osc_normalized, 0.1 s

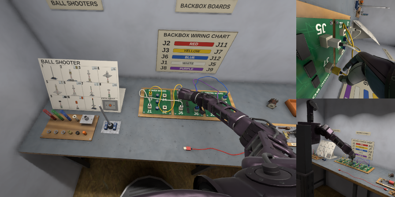R 579 -309 894, 81 -19 -55, 24 97 1, 6, tips 13 25 105, 13 53 106, 6 36 62, -8 34 55, -18 33 50. Base. Camera 123 -17 1526, 58 -11 -81, -19 -98 0

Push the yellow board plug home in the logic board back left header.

[0.000, 0.000, 0.000, 0.000, 0.000, 0.000, 0.97, 0.000, 0.000, 0.000, 0.000, 0.000, 0.000, 0.000, 0.000, 0.000, 0.000, 0.000, 0.000, 0.000, 0.000, 0.000, 0.000, 0.000, 0.000]
